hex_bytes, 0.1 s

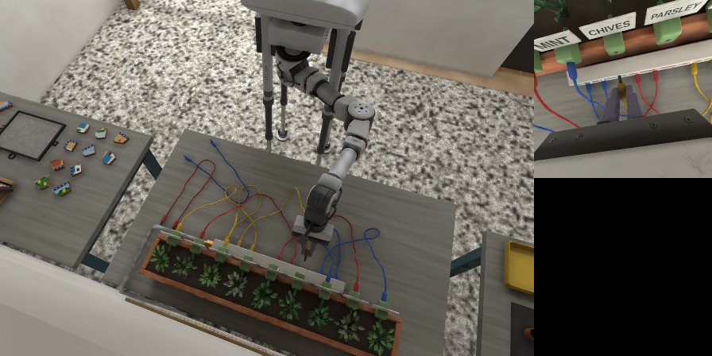R 97 1029 272, -12 91 -40, -95 1 30, 13. Base. Camera 1169, -3 89 46, 100 3 0

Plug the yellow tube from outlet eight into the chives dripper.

8037FC80F800800800FFF800800800
